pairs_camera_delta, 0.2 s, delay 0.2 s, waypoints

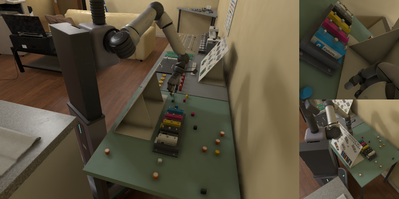R 139 -39 1055, -2 83 55, -61 43 -66, 22, tips 13 15 104, 13 63 105, 5 36 63, -8 34 55. Base. Camera 1465, 2 -83 -56

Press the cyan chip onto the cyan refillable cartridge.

position x=+7 y=+16 z=+59 rotation rx=+0.5 ry=+1.1 rz=+0.8 grip=+1 thumb thumb_x=+0 thumb_y=+0 thumb_z=+0 index index_x=+0 index_y=+1 index_z=+0 middle middle_x=+0 middle_y=+0 middle_z=+0 ring ring_x=+0 ring_y=+0 ring_z=+0 | base forward=+0 left=+0 turn_left=+0.0
